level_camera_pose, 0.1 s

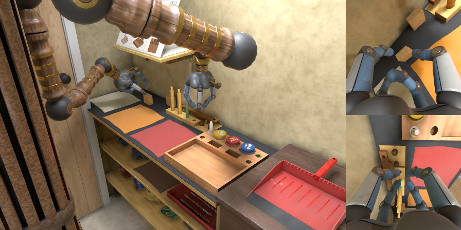R 96 588 1252, -5 99 11, -99 -6 8, 30, tips 0 -25 179, 24 0 179, 0 25 179, -25 0 179. L -229 630 1570, 57 71 42, 59 0 -80, 70, tips 0 45 179, 50 0 179, 0 -45 179, 26 0 114. Base. Camera 1531, -2 46 89, 100 5 0
R524647563495599511401494508030t500500500i500500500m500500500r500500500 L443658643557571542559500420070t500500500i500500500m500500500r500500500 B500500500

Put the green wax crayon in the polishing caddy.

R521647569495599512401494508030i501500500m500501500r499500500 Lm500499501
